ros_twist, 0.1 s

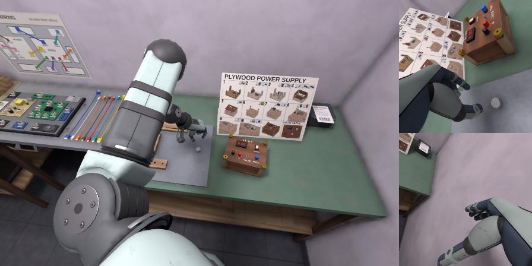R 332 -453 550, 0 0 -100, 100 0 0, 81, tips 13 -10 103, 18 89 104, 3 90 105, -11 90 102. L 457 389 107, -1 0 -100, -92 40 1, 19, tips 12 -17 104, 13 -62 106, 5 -36 62, -9 -34 55. Base. Head 43 52. Camera 108 52 763, 45 42 -79, 69 -73 0

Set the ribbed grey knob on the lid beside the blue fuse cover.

right_twist: {linear: {x: 0.000, y: 0.000, z: 0.000}, angular: {x: 0.00, y: 0.00, z: 0.00}}
right_gripper: {position: 0.081}
right_thumb: {thumb_x: 0.000, thumb_y: 0.000, thumb_z: 0.000}
right_index: {index_x: 0.000, index_y: 0.000, index_z: 0.000}
right_middle: {middle_x: 0.000, middle_y: 0.000, middle_z: 0.000}
right_ring: {ring_x: 0.000, ring_y: 0.000, ring_z: 0.000}
left_twist: {linear: {x: -0.003, y: -0.008, z: -0.156}, angular: {x: 0.00, y: 0.00, z: 0.00}}
left_gripper: {position: 0.019}
left_thumb: {thumb_x: 0.000, thumb_y: 0.000, thumb_z: 0.000}
left_index: {index_x: 0.000, index_y: 0.000, index_z: 0.000}
left_middle: {middle_x: 0.000, middle_y: 0.000, middle_z: 0.000}
left_ring: {ring_x: 0.000, ring_y: 0.000, ring_z: 0.000}
cmd_vel: {linear: {x: 0.000, y: 0.000}, angular: {z: 0.00}}
head: {pan: 0.00, tilt: 0.00}
